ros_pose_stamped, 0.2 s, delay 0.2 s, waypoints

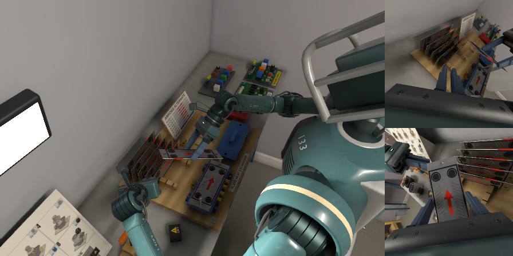R 445 40 184, 16 70 -69, 72 -56 -40, 76. L 485 217 170, 38 -69 -62, -72 -64 26, 10. Base. Camera 69 565 946, 41 -57 -71, -80 -60 2
right_pose: {position: {x: 0.4451, y: 0.0399, z: 0.1839}, orientation: {x: -0.856, y: -0.339, z: -0.221, w: 0.323}}
right_gripper: {position: 0.0762}
left_pose: {position: {x: 0.4850, y: 0.2168, z: 0.1703}, orientation: {x: 0.842, y: -0.319, z: 0.332, w: 0.282}}
left_gripper: {position: 0.0101}
base: {forward: 0.0000, left: 0.0000, turn_left: 0.000}

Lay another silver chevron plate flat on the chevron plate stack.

right_pose: {position: {x: 0.4107, y: 0.0339, z: 0.1728}, orientation: {x: -0.799, y: -0.483, z: -0.209, w: 0.290}}
right_gripper: {position: 0.0663}
left_pose: {position: {x: 0.4973, y: 0.2107, z: 0.1435}, orientation: {x: 0.770, y: -0.458, z: 0.343, w: 0.283}}
base: {forward: 0.0004, left: -0.0005, turn_left: 0.000}
